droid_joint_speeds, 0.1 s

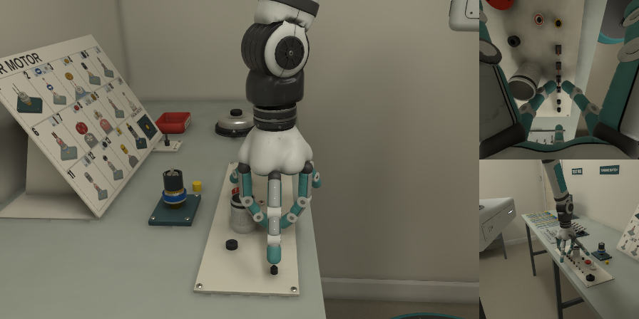R joints -52 54 106 0 20 -96, 361 381 884, -1 0 -100, -84 55 0, 152, tips 0 -123 125, 110 -36 130, 7 10 147, -69 95 129, -12 -4 147. Torso joints 861. Camera 161 889 1212, 42 -82 -39, -90 -44 -3

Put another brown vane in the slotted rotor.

[0.00, 0.00, 0.00, 0.00, 0.00, 0.00, 0.04, 0.000, 0.000, 0.000, 0.000, 0.000, 0.000, 0.000, 0.000, 0.000, 0.000, 0.000, 0.000, 0.000, 0.000, 0.000, 0.000]
